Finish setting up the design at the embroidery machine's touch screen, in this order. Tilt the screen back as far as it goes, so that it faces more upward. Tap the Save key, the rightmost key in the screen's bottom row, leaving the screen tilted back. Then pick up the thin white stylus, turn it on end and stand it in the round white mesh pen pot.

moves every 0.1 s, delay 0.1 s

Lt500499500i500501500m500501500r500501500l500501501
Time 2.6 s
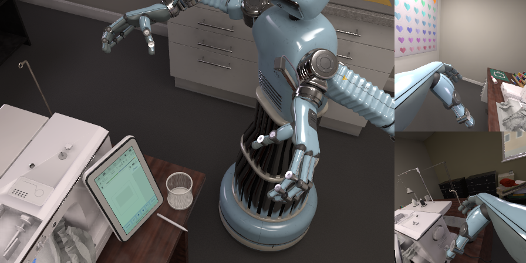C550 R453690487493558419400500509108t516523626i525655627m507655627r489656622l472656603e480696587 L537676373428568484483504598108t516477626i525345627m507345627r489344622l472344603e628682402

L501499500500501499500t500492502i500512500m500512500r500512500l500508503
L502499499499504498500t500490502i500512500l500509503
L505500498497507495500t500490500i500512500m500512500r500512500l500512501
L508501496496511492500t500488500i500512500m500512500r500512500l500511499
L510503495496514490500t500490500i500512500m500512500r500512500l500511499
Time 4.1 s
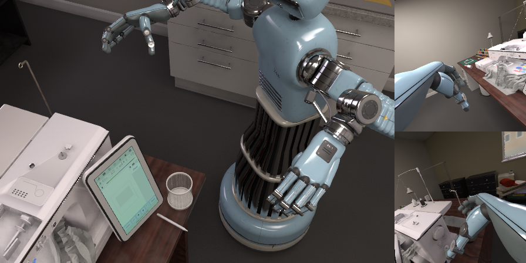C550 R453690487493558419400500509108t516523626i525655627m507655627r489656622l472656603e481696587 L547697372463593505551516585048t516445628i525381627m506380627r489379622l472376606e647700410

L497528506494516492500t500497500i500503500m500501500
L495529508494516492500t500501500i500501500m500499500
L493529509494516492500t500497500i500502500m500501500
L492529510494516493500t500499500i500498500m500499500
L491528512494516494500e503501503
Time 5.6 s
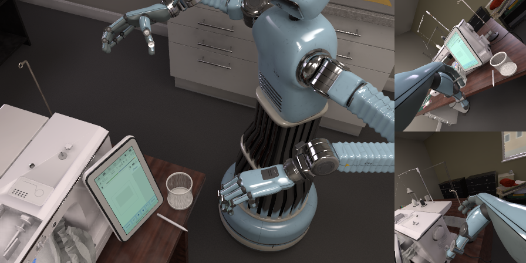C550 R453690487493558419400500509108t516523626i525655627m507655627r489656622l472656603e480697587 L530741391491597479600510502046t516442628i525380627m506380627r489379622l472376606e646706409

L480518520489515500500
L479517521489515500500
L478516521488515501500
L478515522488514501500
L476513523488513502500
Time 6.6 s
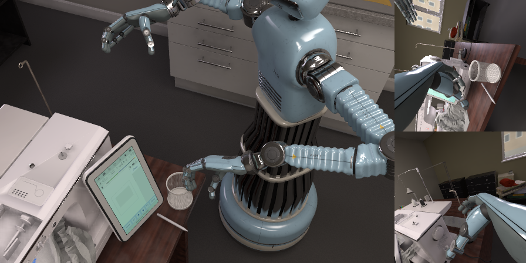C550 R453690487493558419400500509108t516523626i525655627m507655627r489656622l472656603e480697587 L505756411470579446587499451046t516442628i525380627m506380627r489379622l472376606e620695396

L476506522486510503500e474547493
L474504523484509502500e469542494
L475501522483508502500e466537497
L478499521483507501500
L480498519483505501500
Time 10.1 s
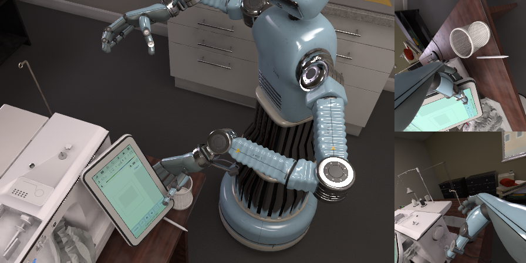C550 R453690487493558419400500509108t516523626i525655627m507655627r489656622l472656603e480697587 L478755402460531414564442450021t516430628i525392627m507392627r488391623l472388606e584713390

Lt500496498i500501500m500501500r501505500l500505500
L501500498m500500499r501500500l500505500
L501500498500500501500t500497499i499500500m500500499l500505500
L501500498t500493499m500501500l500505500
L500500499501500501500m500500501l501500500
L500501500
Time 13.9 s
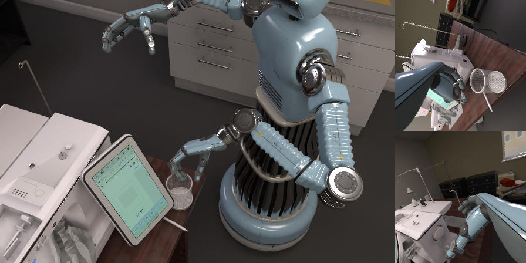C550 R453690487493558419400500509108t516523626i525655627m507655627r489656622l472656603e480697587 L498755421499583445598489482021t516429627i525392627m507392627r489392622l472389606e592725392

L506501490512486504500e513502501
L506502489512486504500
L506502489512486504500
L505503488512486504500
L504503487512486504500
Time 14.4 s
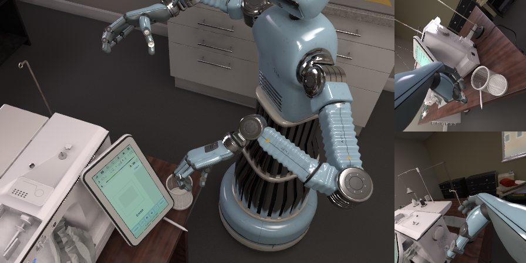C550 R453690487493558419400500509108t516523626i525655627m507655627r489656622l472656603e481697587 L501757417504594466600499507021t516429627i525392627m507392627r489392622l472389606e599727394

L504504487511486504500
L504504487511487504500
L504505486512486505500
L504506486512486505500
L503506486511486505500
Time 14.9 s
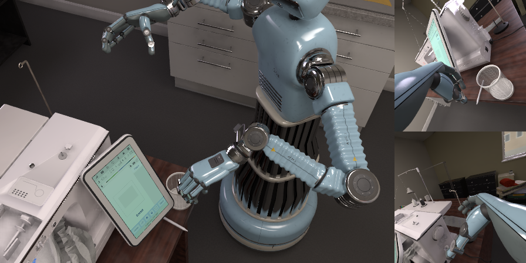C550 R453690487493558419400500509108t516523626i525655627m507655627r489656622l472656603e481697587 L503759410501599490594502533021t516429627i525392627m507392627r489392622l472389606e606732396

L503507486511486505500
L503508486511486504500
L502508487511486505500
L501509487511486505500
L501511488511486505500
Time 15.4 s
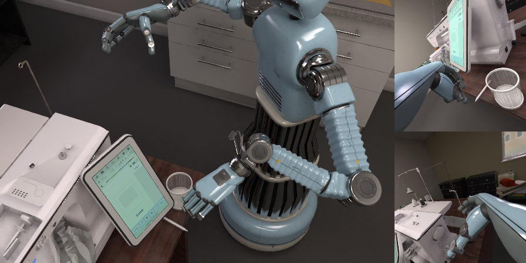C550 R453690487493558419400500509108t516523626i525655627m507655627r489656622l472656603e481697587 L504763404492599511582501557021t516429627i525392627m507392627r489392622l472389606e610740400

L501512488511486506500
L501512490511486506500
L501513490511486506500
L500514491511486506500
L500516492511486506500
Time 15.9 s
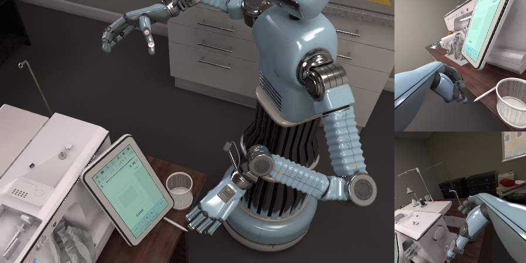C550 R453690487493558419400500509108t516523626i525655627m507655627r489656622l472656603e481697587 L504770398474592529562493578021t516429627i525392627m507392627r489392622l472389606e612752409

L499517494511486506500
L499518495511486507500
L498519496511486507500
L498521498511486507500e498519519
L498522499511487507500
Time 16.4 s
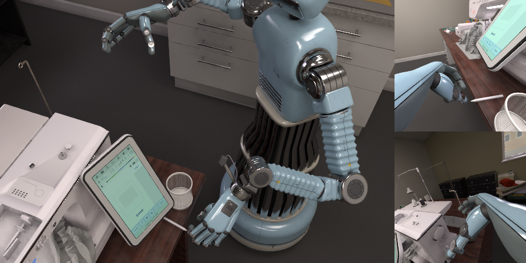C550 R453690487493558419400500509108t516523626i525655627m507655627r489656622l472656603e480697587 L502779395455581538544482588021t516429627i525392627m507392627r489392622l472389606e611761417

L497522501510487507500
L497522503510487507500
L498518503508490506500
L499512502505494504500
L499506501503497502500
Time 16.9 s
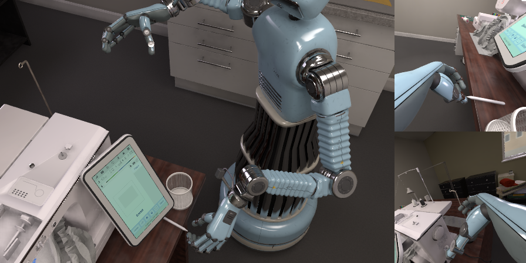C550 R453690487493558419400500509108t516523626i525655627m507655627r489656622l472656603e480697587 L500790396437566540526469592021t516429627i525392627m507392627r489392622l472389606e610771429

hold
hold
hold
hold
L496503502
L493506504
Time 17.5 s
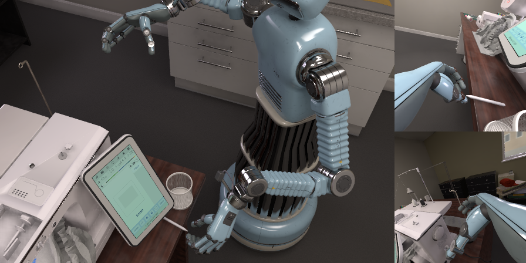C550 R453690487493558419400500509108t516523626i525655627m507655627r489656622l472656603e480697587 L499791396434564540524468592021t516429627i525392627m507392627r489392622l472389606e609772431

L490508506
L489508506
L492505505
L495502503
hold
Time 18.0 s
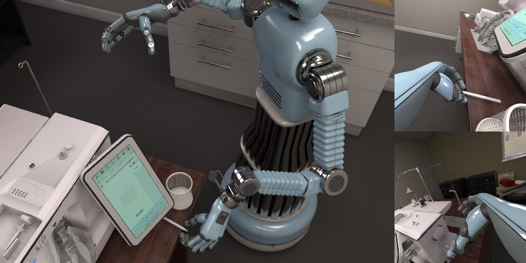C550 R453690487493558419400500509108t516523626i525655627m507655627r489656622l472656603e480697587 L494795399434564540524468592020t516429627i525392627m507392627r489392622l472389606e605774433

Li500500501
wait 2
Lt500491499i500505501m500505501r500505500l500505500
Lm500505500
L499501501500500500500i500505500m500505500r500505500l500505500
Lt500499500i500505500m500505500r500505500l500505500
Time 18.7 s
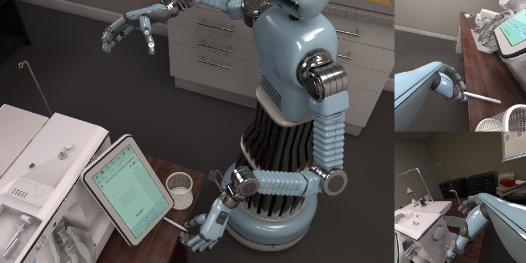C550 R453690487493558419400500509108t516523626i525655627m507655627r489656622l472656603e480697587 L494795399434564540524468592010t516423627i525396627m507396627r489395622l472393606e605774433

L500500501t500494498i500505500m500505500r500505500l500505500
L500500501i500505500m500505500r500505500l500505500
L500498500t500499500i500500501m500505500r500505500l500505500
L501495500t501500500i500501500m499500500r500505500l500505500
L503488498t501497499i499503499m500499500l500504500
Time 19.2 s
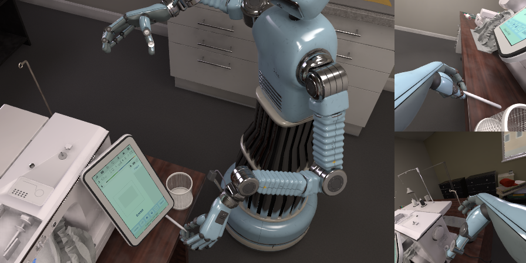C550 R453690487493558419400500509108t516523626i525655627m507655627r489656622l472656603e480697587 L494794399434564540524468592000t516419626i525400628m507404627r489404622l472401606e604774433

L508480495t501494498i499505498m500500499
L510477494t501494498
L509480495e504492488
L506486497i499505499r500501500
Lt501494498i499507499m500502500r500502500l500502500
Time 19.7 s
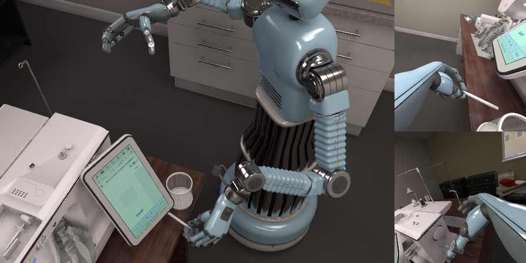C550 R453690487493558419400500509108t516523626i525655627m507655627r489656622l472656603e480697587 L498785397434564540523468592000t516417625i525401627m506404626r489406622l472404606e606772429

hold
L500500500t501494498i499508498m500502500r500502500l500502500
Lt502493497m500502500r500502500l500502500
L501496498499501500500
L502491495497503499500t502492497i498509498m500503500
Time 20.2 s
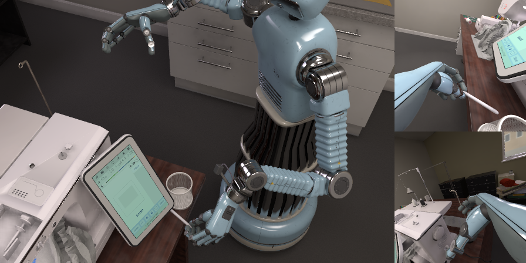C550 R453690487493558419400500509108t516523626i525655627m507655627r489656622l472656603e480697587 L498784396434564540524468592000t515417625i525402628m506406627r489409622l472406606e607771428

L503483492495506499500
L505474488492509499500
L506469487490512498500
L506468489489513498500
L504468493488513499500
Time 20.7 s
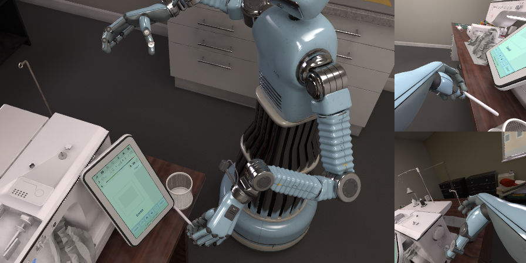C550 R453690487493558419400500509108t516523626i525655627m507655627r489656622l472656603e480697587 L501773391441570540535478591000t515417625i525402628m507407627r489410622l472407606e610764420

L502470498488513499500
L501473501488513499500
L500475504488513499500
L499477508488513499500e508480487
L498479510488513500500e507481488
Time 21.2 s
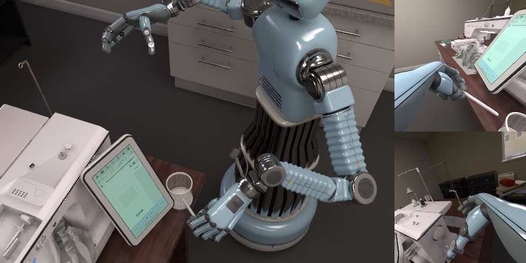C550 R453690487493558419400500509108t516523626i525655627m507655627r489656622l472656603e480697587 L502758390453581536557496582000t515417625i525402628m507407627r489410622l472407606e615753410

L497482513488513500500
L496484515488512500500
L495485517488512500500
L495486519487512500500
L494487520487512500500
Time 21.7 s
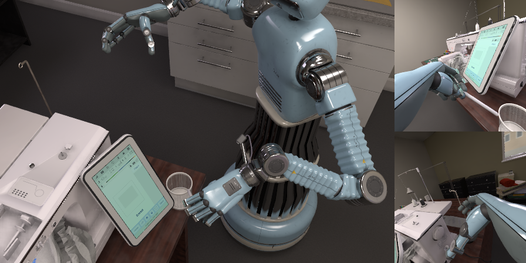C550 R453690487493558419400500509108t516523626i525655627m507655627r489656622l472656603e480697587 L501749397461589526575513565000t515417625i525402628m507407627r489410622l472407606e617744405

L493489522488512500500
L493490522488512500500
L493491522487512500500
L493493523487512501500
L492494523487512501500
